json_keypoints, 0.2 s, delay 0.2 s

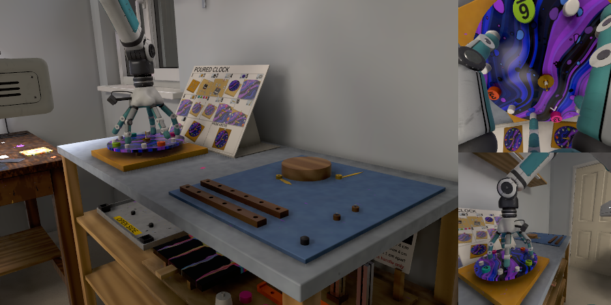R 537 374 69, 0 -3 -100, 95 32 -1, 153, tips 0 -87 145, 112 -37 129, 48 66 147, -52 68 145, -107 -35 135. Base. Camera 19 -708 295, 59 77 -24, 79 -61 -4
{"arm": {"points": [536.6, 377.8, 188.9, 455.0, 345.5, 69.7, 619.0, 401.9, 68.3], "thumb": [0.0, -86.8, 144.6], "index": [112.2, -36.9, 129.4], "middle": [48.1, 66.2, 147.0], "ring": [-51.7, 68.1, 144.8], "little": [-106.6, -34.6, 134.9]}, "base": [0.0, 0.0, 0.000]}

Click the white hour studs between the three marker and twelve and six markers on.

{"arm": {"points": [532.8, 375.5, 202.5, 456.9, 332.0, 82.9, 607.0, 419.3, 82.0], "thumb": [0.0, -82.8, 148.6], "index": [112.5, -37.1, 129.1], "middle": [50.8, 70.7, 146.1], "ring": [-47.5, 69.7, 149.1], "little": [-112.2, -36.1, 129.5]}, "base": [-0.2, -0.1, 0.000]}
